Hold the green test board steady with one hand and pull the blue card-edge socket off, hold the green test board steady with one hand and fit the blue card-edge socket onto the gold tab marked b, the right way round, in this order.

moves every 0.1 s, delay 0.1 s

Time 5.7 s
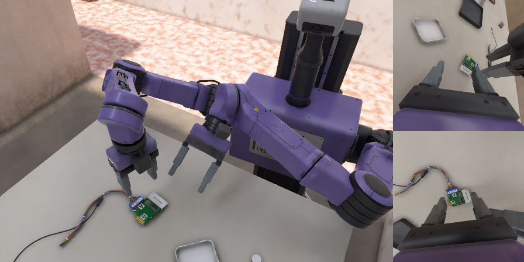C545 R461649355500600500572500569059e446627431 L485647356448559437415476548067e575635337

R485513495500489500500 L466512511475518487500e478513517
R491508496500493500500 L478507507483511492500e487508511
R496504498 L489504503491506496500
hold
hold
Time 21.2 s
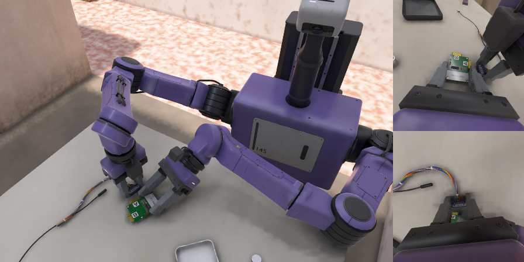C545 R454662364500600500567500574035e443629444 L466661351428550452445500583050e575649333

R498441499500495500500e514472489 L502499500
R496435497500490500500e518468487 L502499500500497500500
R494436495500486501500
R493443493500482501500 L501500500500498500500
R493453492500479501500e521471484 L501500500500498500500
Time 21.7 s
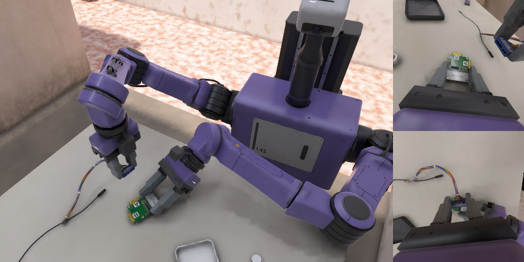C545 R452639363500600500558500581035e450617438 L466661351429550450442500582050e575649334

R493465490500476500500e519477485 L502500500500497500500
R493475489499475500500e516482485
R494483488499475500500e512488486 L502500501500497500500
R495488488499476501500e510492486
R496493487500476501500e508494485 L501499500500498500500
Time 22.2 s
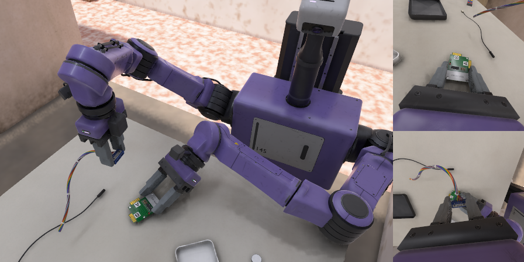C545 R450626358500600500526500596035e456610432 L467661351431550448439500579050e574648335

R497496486500475501500e507496485 L501499500500498500500
R499497485500475500500e507496485 L502499500500498500500
R501498485500475500500e507497485 L502500500500497500500
R502499484500476500500e507498485
R503501484500475500500e507498485 L501500501500497500500
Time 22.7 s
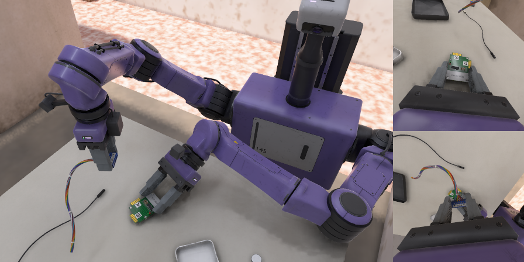C545 R449625353500600500493500600035e460608426 L467661351433550445437500578050e573648335

R504502483499476500500e507499486
R505503483499475500500e507499486 L502500500500497500500
R507505482499475500500e506501486
R508508482500475500500e504502487 L502499500500498500500
R510514482500475501500e499506488 L502500500500498500500
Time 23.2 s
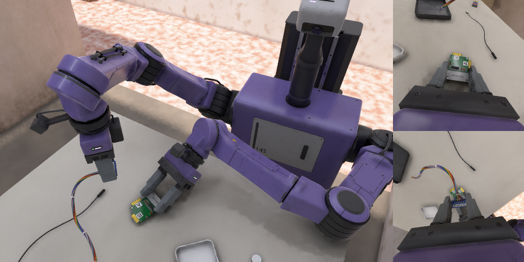C545 R451627346500600500460500592035e462608420 L468661351435550443434500576050e572647336

R510521482500476501500 L502500500500497500500
R511533482499476500500
R511545483500478500500 L501500500500497500500
R510555485500481500500
R509561489500486500500 L501500501500498500500
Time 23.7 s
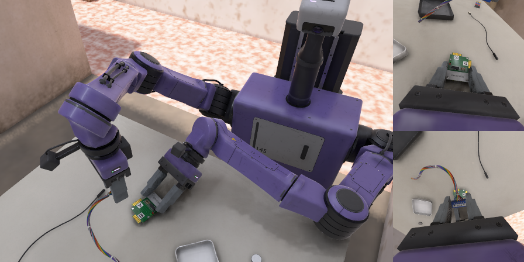C545 R455638340499600500435499576035e458615417 L468661351436550441432500573050e572647337

R507561492499490500500 L501500501500498500500
R504557496499494499500e479531505 L502500501500498500500
R502545498e483526504 L502500500500498500500
R501532499 L502500500500498500500
R501519499500499500500
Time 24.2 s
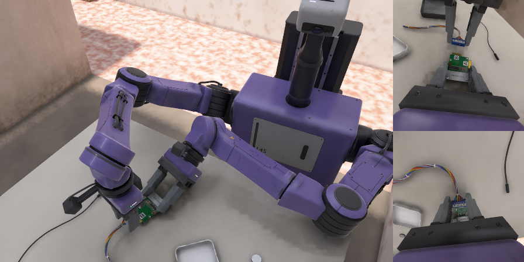C545 R457660337500600500427500568035e450626418 L469661351438550440430500572050e571646337

R501511500
hold
hold
hold
hold
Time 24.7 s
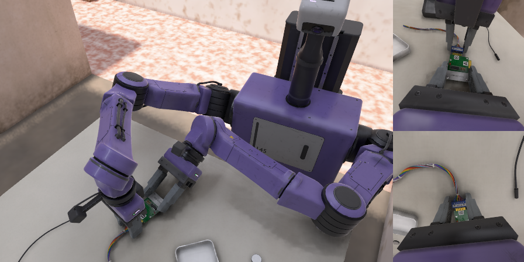C545 R457664337500600500427500568035e449627418 L469661351439550439430500571050e571646338

hold
R500500501500501500500
R500501502
R501501502
R501501502
R502500502
R503500503
R505500504
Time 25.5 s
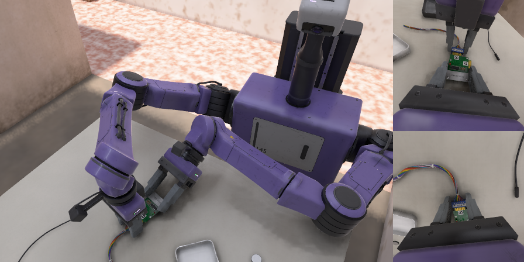C545 R458664338500600500427500568035e449627419 L469661351439550439430500571050e571646338

R506500505 L499500500
R507500506 L498500498
R508500508 L497500497
R509500508 L496500495
R510500508
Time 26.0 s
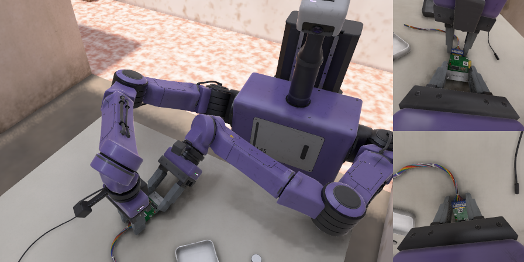C545 R459664340498600499427499569035e448627421 L469661352439551440430499571050e571646338

L496500493
L496500493
R506500503
hold
R506500503
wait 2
R504500501 L497500494
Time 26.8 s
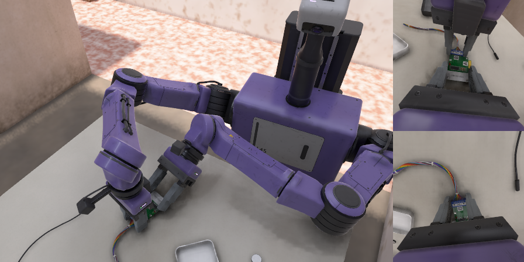C545 R460664341498600499428500569035e448627422 L469661352439552440430499571050e571646338

R502500499 L498500495
R499501497 L499500496
R498501496 L500500497
R497501496
hold
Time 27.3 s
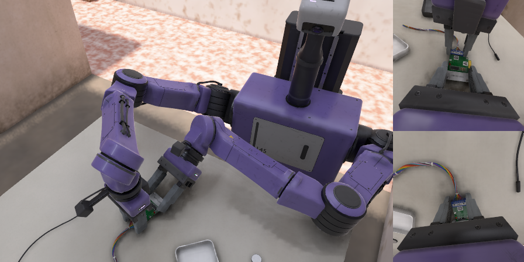C545 R460664339500600500427500569035e449627421 L469661351438550439430499571050e571646338

hold
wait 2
R500500501
R501500502499500501514
hold
R501500501
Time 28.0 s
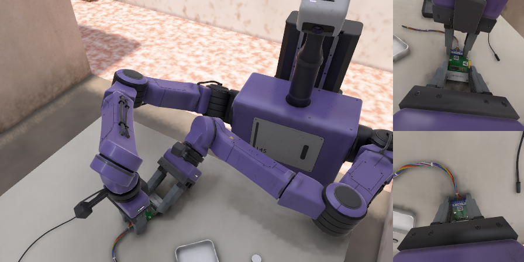C545 R460664340500600500427500569049e449627421 L469661351438550439430499571050e571646338

R501500500500500500500
L500500500500499500515
hold
hold
hold
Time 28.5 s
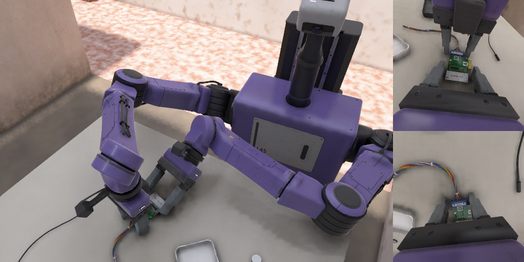C545 R460664340500600500427500569049e449627421 L469661351439550439429500570065e571646338

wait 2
R500499500
R500495500 L500496501e500502500
R500490500 L501491501e499501501
R500482500 L502482502
R499474499 L505474504
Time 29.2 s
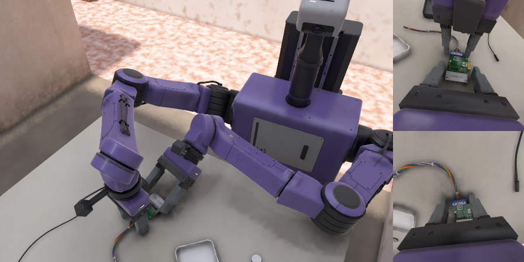C545 R460662340500600500427500569049e449626421 L469659352439550439429500570065e571646338

R498465498 L508465508e501483504
R498460497 L512459512e501481505
R497460497 L514459514e501482505
R497464497 L514464514
R497473497 L511473511
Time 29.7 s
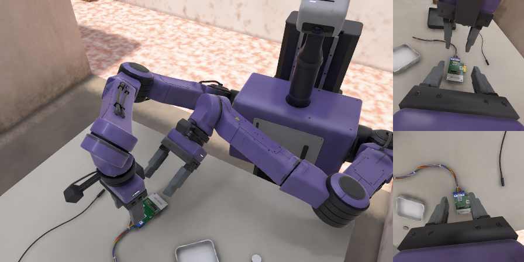C545 R459648339500600500427500569049e454619418 L473645356439550439429500570065e571639340

R498482498 L507482508
R499490499 L504490504
L502495502
hold
hold
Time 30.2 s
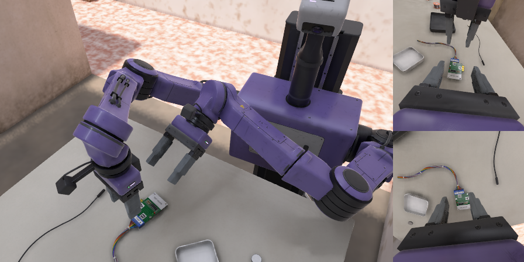C545 R458643338500600500427500569049e457617417 L475640358439550439429500570065e571636341

hold
hold
hold
hold
hold
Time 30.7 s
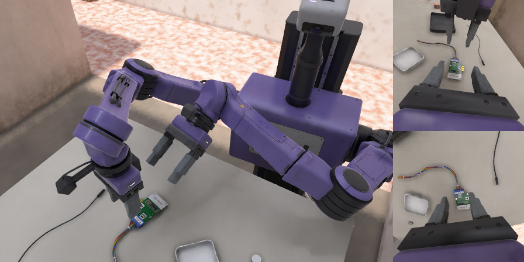C545 R458643338500600500427500569049e457617417 L475640358439550439429500570065e571636341

hold
hold
hold
hold
hold
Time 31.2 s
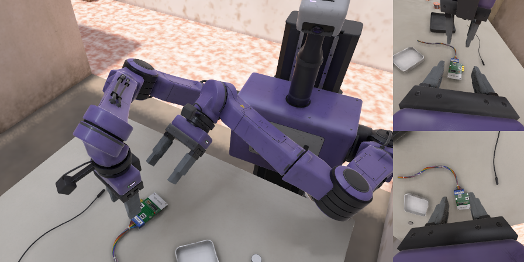C545 R458643338500600500427500569049e457617417 L475640358439550439429500570065e571636341

done
